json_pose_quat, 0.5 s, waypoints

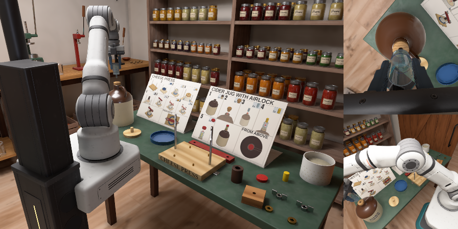R 579 374 1128, 0 -1 -100, 58 -81 1, 37. Base. Camera -499 -629 1378, 81 47 -36, 50 -86 0
{"arm": {"position": [0.579, 0.374, 1.128], "rotation": [0.004, 0.952, 0.306, -0.003], "gripper": 0.037}, "base": [0.000, 0.000, 0.000]}

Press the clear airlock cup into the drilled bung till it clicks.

{"arm": {"position": [0.580, 0.373, 1.111], "gripper": 0.024}}
